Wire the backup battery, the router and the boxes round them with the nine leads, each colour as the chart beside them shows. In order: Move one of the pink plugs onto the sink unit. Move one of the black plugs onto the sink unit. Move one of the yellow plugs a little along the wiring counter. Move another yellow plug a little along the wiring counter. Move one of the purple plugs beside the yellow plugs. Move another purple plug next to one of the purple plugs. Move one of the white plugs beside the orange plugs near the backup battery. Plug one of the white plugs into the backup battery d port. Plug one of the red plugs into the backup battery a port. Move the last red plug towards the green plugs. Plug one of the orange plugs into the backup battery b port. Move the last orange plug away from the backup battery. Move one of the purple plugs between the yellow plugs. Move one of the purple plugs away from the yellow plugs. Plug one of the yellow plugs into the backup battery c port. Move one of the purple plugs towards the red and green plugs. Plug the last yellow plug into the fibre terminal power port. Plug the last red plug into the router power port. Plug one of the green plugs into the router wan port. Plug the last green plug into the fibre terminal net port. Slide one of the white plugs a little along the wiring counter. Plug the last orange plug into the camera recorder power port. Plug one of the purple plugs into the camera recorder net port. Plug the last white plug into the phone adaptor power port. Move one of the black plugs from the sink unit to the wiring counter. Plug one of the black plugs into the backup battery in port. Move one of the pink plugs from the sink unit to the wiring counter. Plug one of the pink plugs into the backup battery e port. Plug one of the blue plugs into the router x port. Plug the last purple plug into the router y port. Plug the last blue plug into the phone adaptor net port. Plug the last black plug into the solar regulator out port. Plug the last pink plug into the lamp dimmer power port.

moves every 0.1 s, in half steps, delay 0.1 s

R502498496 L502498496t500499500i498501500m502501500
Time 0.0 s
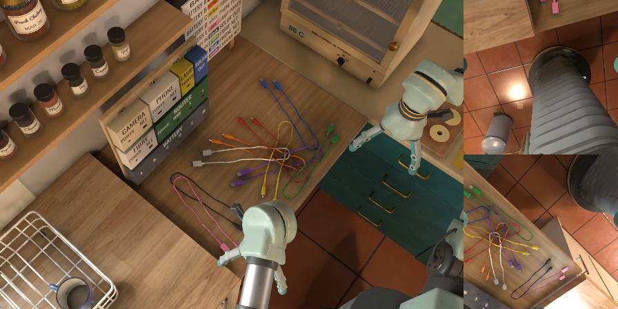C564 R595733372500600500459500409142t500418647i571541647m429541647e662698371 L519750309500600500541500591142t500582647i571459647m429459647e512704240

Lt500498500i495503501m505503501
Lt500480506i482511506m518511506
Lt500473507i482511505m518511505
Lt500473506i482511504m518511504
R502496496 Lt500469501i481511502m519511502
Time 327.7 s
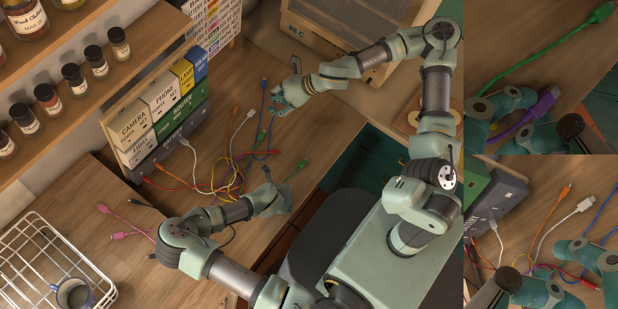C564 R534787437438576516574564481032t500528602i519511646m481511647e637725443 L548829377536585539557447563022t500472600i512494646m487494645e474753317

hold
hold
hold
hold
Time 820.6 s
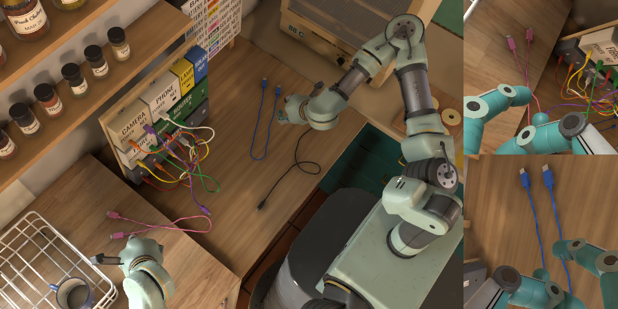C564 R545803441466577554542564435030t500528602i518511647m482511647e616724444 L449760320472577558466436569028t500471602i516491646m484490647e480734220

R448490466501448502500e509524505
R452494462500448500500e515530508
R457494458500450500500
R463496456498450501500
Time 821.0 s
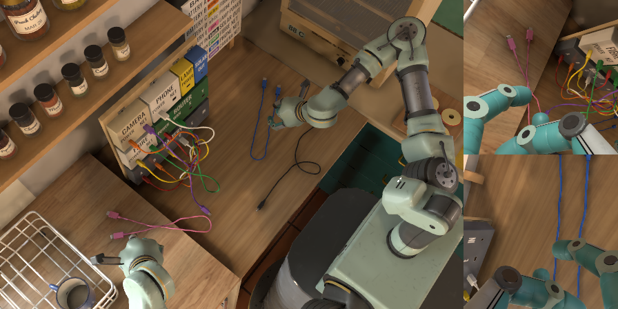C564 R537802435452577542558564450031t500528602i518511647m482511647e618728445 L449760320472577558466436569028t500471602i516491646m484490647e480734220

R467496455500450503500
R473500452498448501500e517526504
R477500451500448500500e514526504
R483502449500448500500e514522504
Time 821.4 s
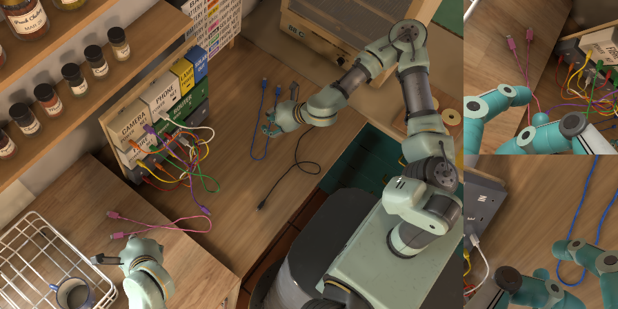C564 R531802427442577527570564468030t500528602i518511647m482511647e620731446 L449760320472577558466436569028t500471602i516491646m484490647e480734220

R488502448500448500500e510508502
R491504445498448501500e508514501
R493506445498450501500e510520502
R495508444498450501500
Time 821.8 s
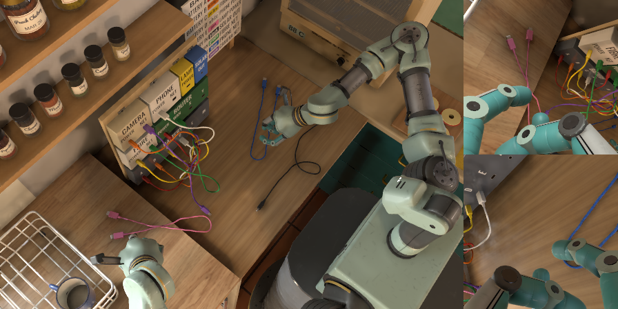C564 R529803418437577509576564489031t500528602i518511647m482511647e622733446 L449760320472577558466436569028t500471602i516491646m484490647e480734220

R498508444500450503500
R502510443500448500500
R505514444500448500500e493506501
R508516444500448500500
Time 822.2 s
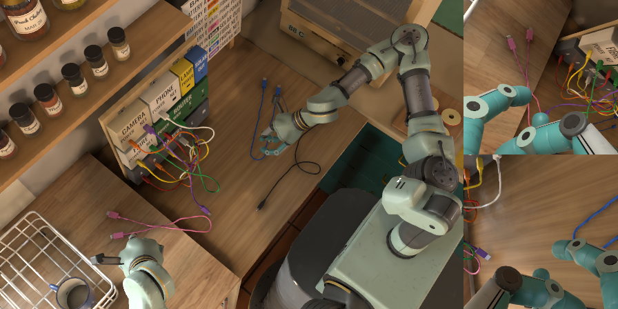C564 R528805408437577492576564510031t500528602i518511647m482511647e622734447 L449760320472577558466436569028t500471602i516491646m484490647e480734220

R511520441498450501500
R514524439498450501500
R517528436500450500500e470504499
R520532436500448500500e472516500
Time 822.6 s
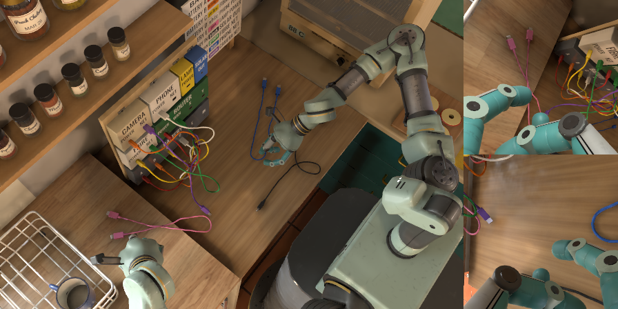C564 R530809398441577474570564531031t500528602i518511647m482511647e620734447 L449760320472577558466436569028t500471602i516491646m484490647e480734220

R523536437500448500500e472526500
R524538438498448501500e472532500
R525540437498450501500e465532498
R526540441500450500500e463522500
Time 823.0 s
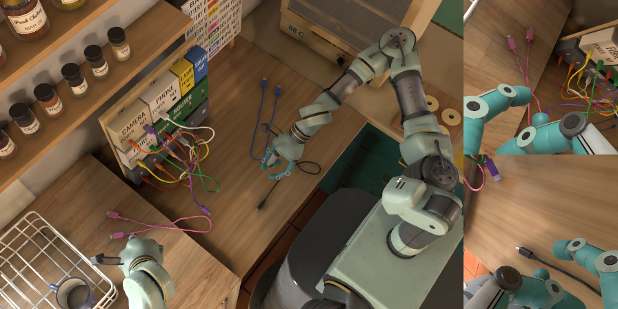C564 R534815388451577459559564549031t500528602i518511647m482511647e616739447 L449760320472577558466436569028t500471602i516491646m484490647e480734220

R524536448500458500500
R521530459500466500500
R512518474500478500500
hold
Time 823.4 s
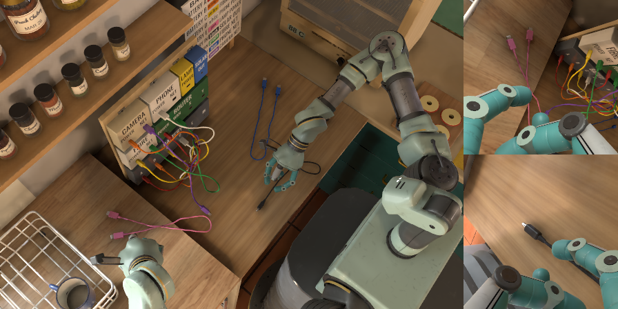C564 R537821381461577449548564560030t500528602i518511647m482511647e611741446 L449760320472577558466436569028t500471602i516491646m484490647e480734220

hold
hold
R504498499
hold
Ri494496500m506496500
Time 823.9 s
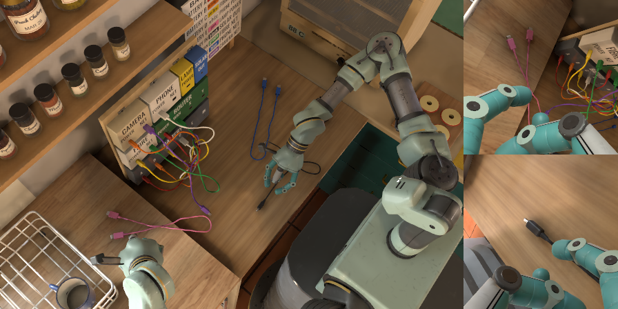C564 R537821380462577449546564561031t500528602i518511647m482511647e610742446 L449760320472577558466436569028t500471602i516491646m484490647e480734220

hold
hold
hold
hold
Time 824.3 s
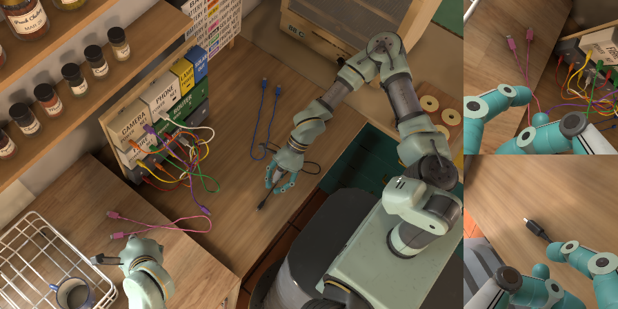C564 R537821380462577449546564561022t500528602i513507647m488507647e610742446 L449760320472577558466436569028t500471602i516491646m484490647e480734220

hold
hold
hold
hold
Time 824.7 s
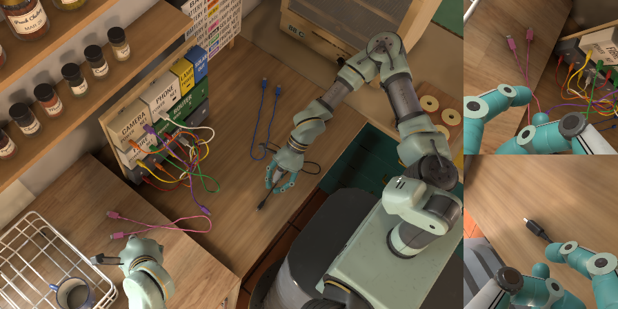C564 R537821380462577449547564561021t500528602i512507647m488507647e610742446 L449760320472577558466436569028t500471602i516491646m484490647e480734220

Rt500500499
hold
hold
Rt500500501
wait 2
R496506493
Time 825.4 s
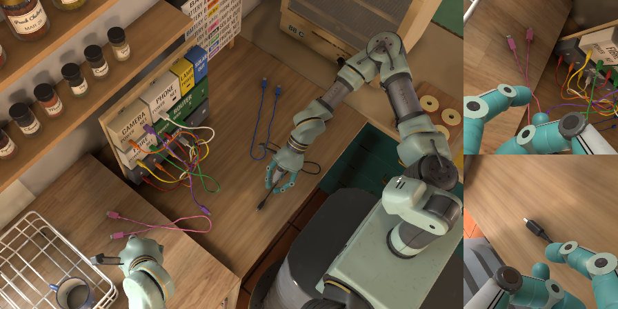C564 R537821380462577449547564561021t500528602i512507647m488507647e610742446 L449760320472577558466436569028t500471602i516491646m484490647e480734220

R490514485501498502500t500500498
R481528474503496500500t500500497
R476536468503494500500t500500498
R478540471502494499500
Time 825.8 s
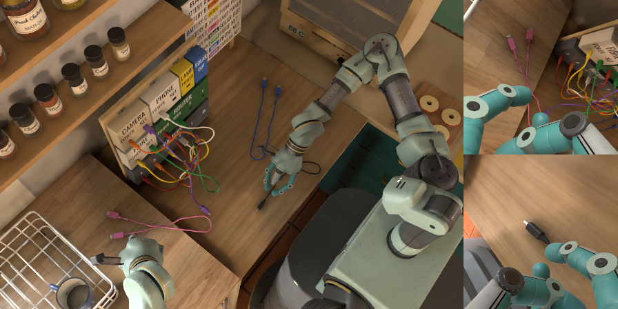C564 R535824378462577449546564562021t500528600i512507647m488507647e605744445 L449760320472577558466436569028t500471602i516491646m484490647e480734220

R485536479
R493526485t500500501
R497516490t500500502
hold
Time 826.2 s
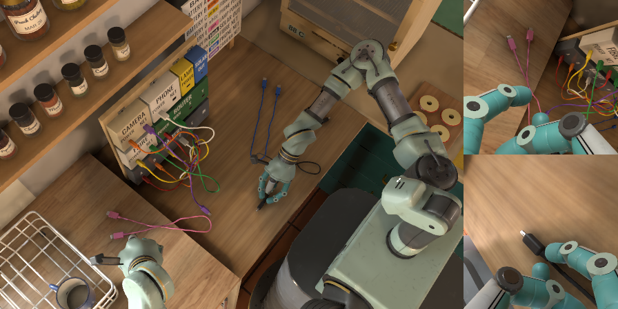C564 R532830375464578448545563563021t500528600i512507647m488507647e600748444 L449760320472577558466436569028t500471602i516491646m484490647e480734220

hold
Ri500502501m499502501
Rt500500498i500503501m498503501
Ri500504502m497504502
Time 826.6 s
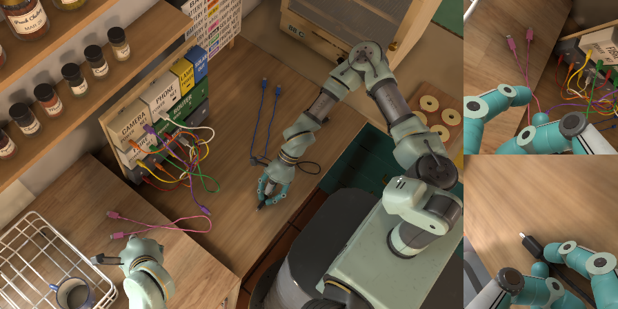C564 R532830374464578448544563564020t500528601i511506646m489506646e599748444 L449760320472577558466436569028t500471602i516491646m484490647e480734220

Ri501506502m497505502
Ri486495493m514494493
R503502497i486494492m515494492
Rt500500501i488494493m513494493
Ri490498495m510498495
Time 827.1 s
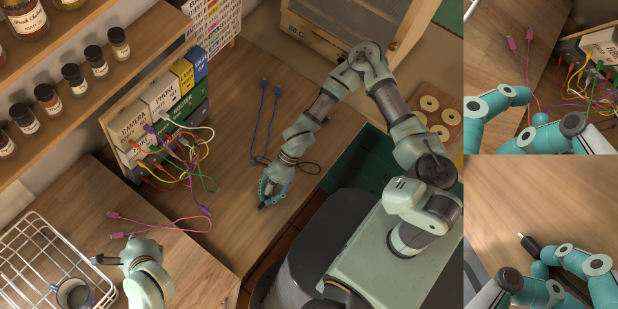C564 R532831374464578448545563563014t500528600i508503645m492503645e599749444 L449760320472577558466436569028t500471602i516491646m484490647e480734220

Rt500500502i491500496m509500496
hold
hold
hold
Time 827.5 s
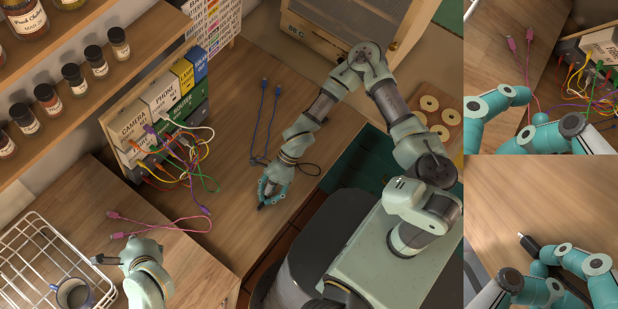C564 R532831374464578448545563564014t500528602i508503645m492503645e599749444 L449760320472577558466436569028t500471602i516491646m484490647e480734220

hold
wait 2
R502490499
R502482499
R500466497500502500500e498476501
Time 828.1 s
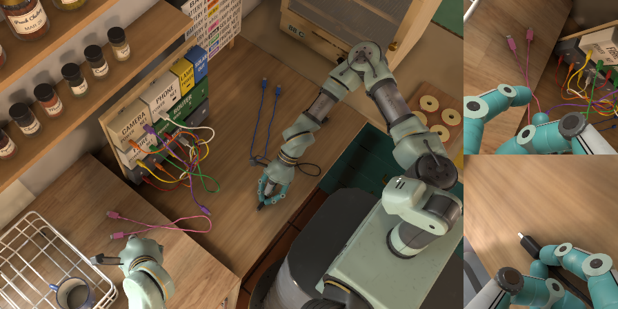C564 R532830374464578448545563564015t500528602i508503645m492503645e599748444 L449760320472577558466436569028t500471602i516491646m484490647e480734220

R502450499500508500500e507466502
R501436504500516500500
R501428517500528500500
R502424530500538500500
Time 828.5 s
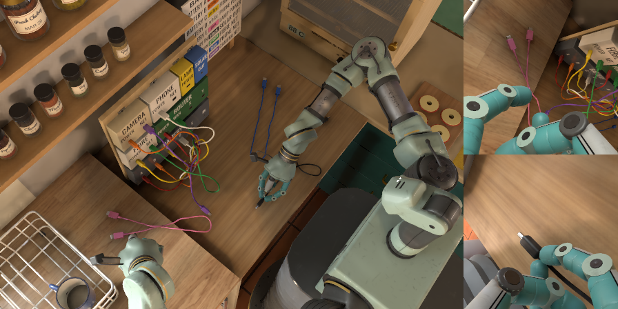C564 R531821375460578451549563560014t500528602i508503645m492503645e602743445 L449760320472577558466436569028t500471602i516491646m484490647e480734220

R502424543500546500500
R501430554498548501500
R499438564500550503500
R495450572500550503500
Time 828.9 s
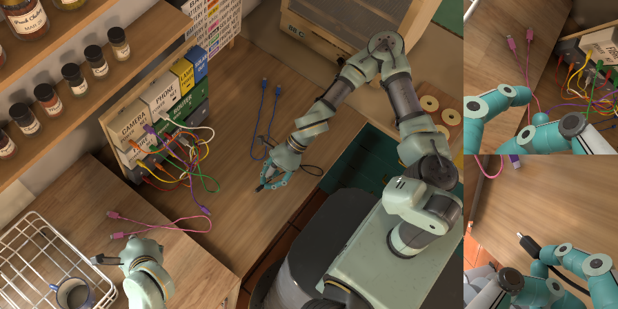C564 R531810383449577462563563546015t500528602i508503645m492503645e612740447 L449760320472577558466436569028t500471602i516491646m484490647e480734220

R489460577500552500500
R483472579500552500500e531498503
R476480580500552500500e513498500
R470490583501552502500
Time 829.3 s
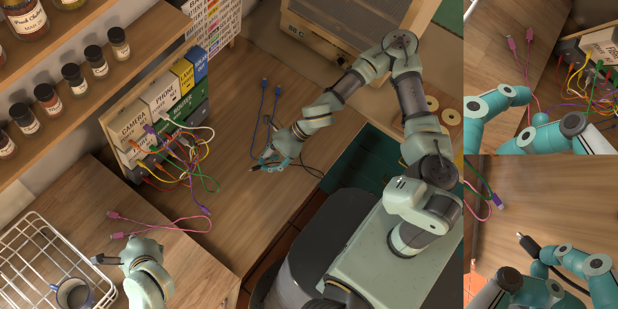C564 R528805396441577478573563526014t500528602i508503645m492503645e619740447 L449760320472577558466436569028t500471602i516491646m484490647e480734220

R466498581501550502500
R462506579500550500500
R458510574500550500500
R454516573501552502500
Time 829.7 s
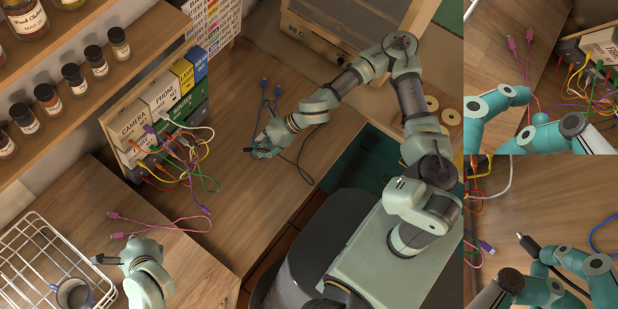C564 R521806409437578495577563505014t500528602i508503645m492503645e617742447 L449760320472577558466436569028t500471602i516491646m484490647e480734220

R451520570501552502500e451522497
R447524565501552502500e441520495
R445526562501552502500e431520490 Le498496504
R442530559501552502500e427522488
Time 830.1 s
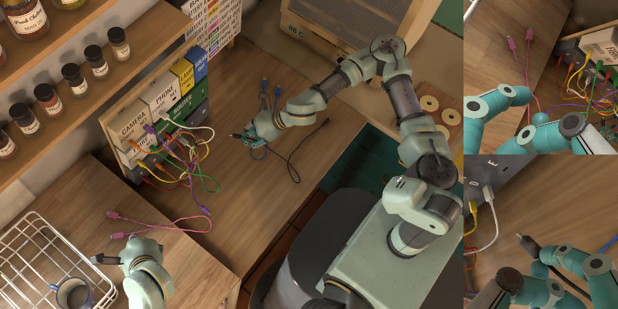C564 R513810421438577514575563483015t500528602i508503645m492503645e609746446 L449760320472577558466436569028t500471602i516491646m484490647e480734220

R441532557501552502500
R441532555501550502500
R442532552501550502500
R446532545500546500500
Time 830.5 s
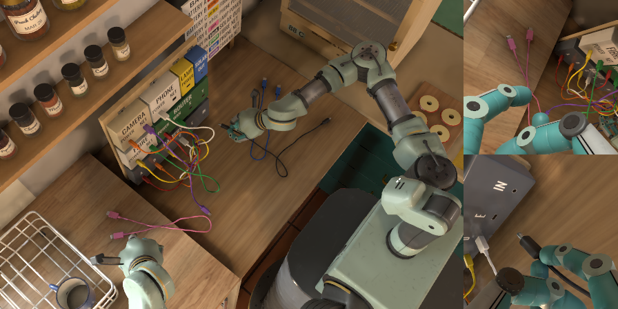C564 R503815430444577530568564463014t500528602i508503645m492503645e596750443 L449760320472577558466436569028t500471602i516491646m484490647e480734220

R451528538501540502500
R465522527500530500500
R476512518501522502500
R488506510
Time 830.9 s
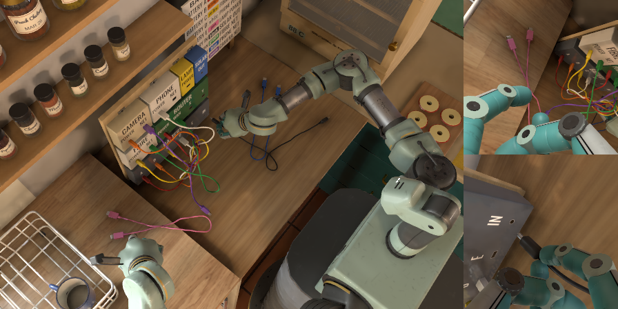C564 R496820436451577541559564451015t500528602i508503645m492503645e587753440 L449760320472577558466436569028t500471602i516491646m484490647e480734220

hold
R501498502
hold
hold
hold
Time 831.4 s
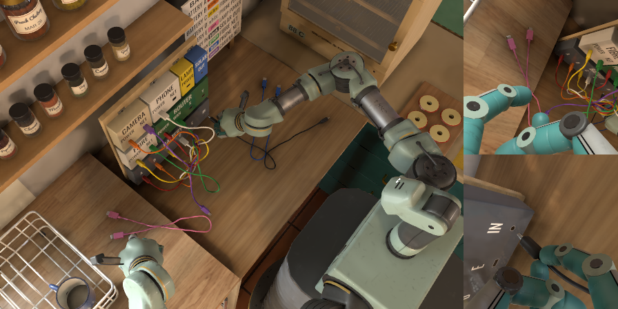C564 R495820437452577542558564450014t500528602i508503645m492503645e586754439 L449760320472577558466436569028t500471602i516491646m484490647e480734220

R498498504501502502500
R494498505
R488502507503504503500
R484506509
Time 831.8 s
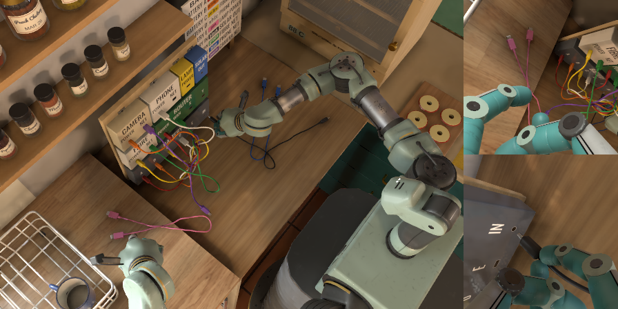C564 R495820437452576543557565449015t500528602i508503645m492503645e585754439 L449760320472577558466436569028t500471602i516491646m484490647e480734220

R484506509
R485504510
R486498512
R488494513
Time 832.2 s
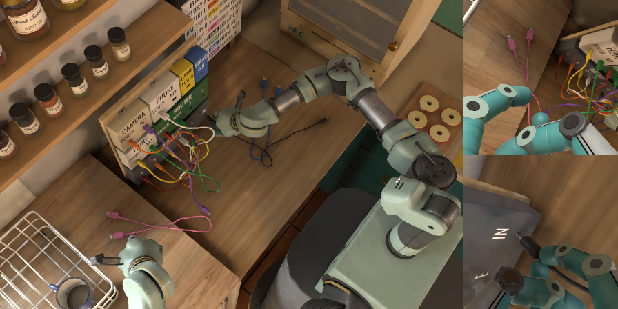C564 R491821439452576544556565449014t500528602i508503645m492504645e583755437 L449760320472577558466436569028t500471602i516491646m484490647e480734220

R486490517
R484488518
R481488521t500500498m508496496
R480488522t500499497i492494495m508494495
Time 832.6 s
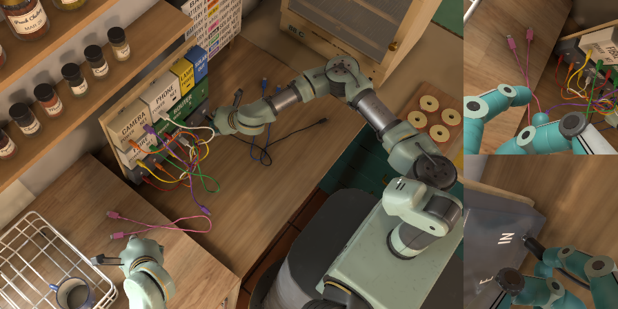C564 R490821440452576544557565449018t500528602i507509645m493509645e582755437 L449759320472576558467436569028t500471602i516491646m484490647e480734220

R478488524i492491495m507491495
R478490524i491491495m508492495
Ri493492496
R483494520
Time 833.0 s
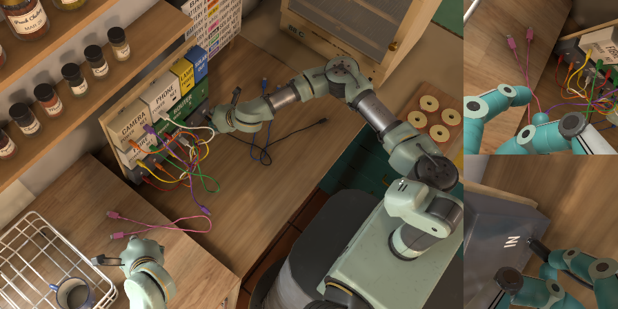C564 R489820440453577543557564448024t500527599i508515646m493514646e581755436 L450759320472576558467436569028t500471602i516491646m484490647e479734221

R492498512
R501502504e504496502
R510504497e508500504
R516506491e508502504
